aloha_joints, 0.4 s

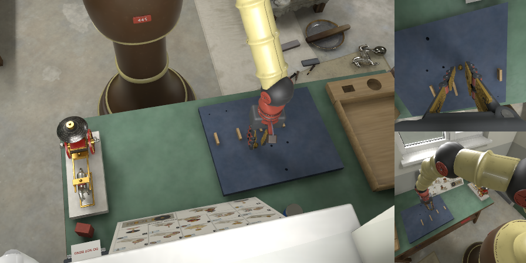R joints -23 56 32 55 0 37 -147, 675 269 63, 0 0 -100, -19 -98 0, 27. Torso joints 405. Camera 1151 -96 1126, -46 16 -88, 26 97 4
[-0.393, 0.973, 0.555, 0.966, 0.006, 0.644, -2.567, 0.21, 0.405]

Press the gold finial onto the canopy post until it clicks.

[-0.394, 1.015, 0.555, 0.941, 0.006, 0.625, -2.566, 0.21, 0.405]
